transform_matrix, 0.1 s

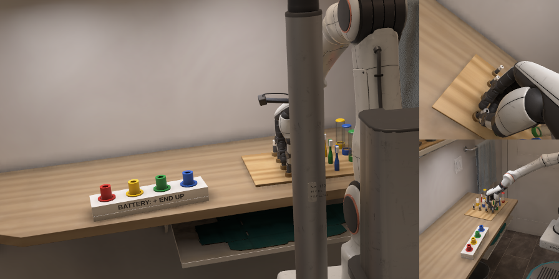R 607 81 63, 0 0 -100, 100 8 0, 4, tips 21 54 177, 34 79 179, 9 79 178, -14 58 85, -30 57 77. Camera -913 320 639, 95 -2 -31, -4 -100 -8
matrix: -0.085 0.996 -0.005 0.607 0.996 0.085 0.005 0.081 0.005 -0.004 -1.000 0.063; gripper: 0.004; thumb: 0.021 0.054 0.177; index: 0.034 0.079 0.179; middle: 0.009 0.079 0.178; ring: -0.014 0.058 0.085; little: -0.030 0.057 0.077

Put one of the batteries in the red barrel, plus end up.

matrix: -0.085 0.996 -0.005 0.607 0.996 0.085 0.005 0.081 0.005 -0.004 -1.000 0.077; gripper: 0.000; thumb: 0.021 0.060 0.175; index: 0.033 0.075 0.177; middle: 0.009 0.076 0.178; ring: -0.014 0.058 0.083; little: -0.030 0.058 0.075
